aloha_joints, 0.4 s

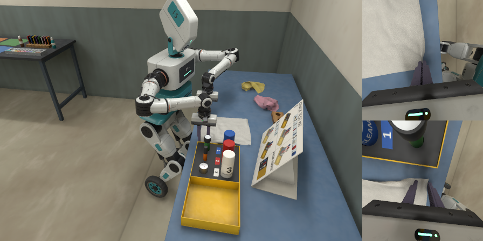R joints 103 66 -104 116 -86 85 -59, 404 -304 13, 1 1 -100, -95 -30 -1, 34. L joints 101 3 -97 106 -83 78 30, 319 -70 14, 2 -5 -100, -95 -30 0, 2. Torso joints 279. Base. Camera 813 -1298 888, -40 72 -57, 88 48 -1
[1.755, 0.048, -1.700, 1.849, -1.453, 1.364, 0.520, 0.02, 1.806, 1.159, -1.823, 2.020, -1.502, 1.488, -1.031, 0.27, 0.279, 0.000, 0.000, 0.000]

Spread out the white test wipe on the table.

[1.752, 0.048, -1.703, 1.847, -1.455, 1.361, 0.519, 0.03, 1.801, 1.157, -1.826, 2.017, -1.501, 1.484, -1.032, 0.22, 0.279, 0.000, 0.000, 0.000]
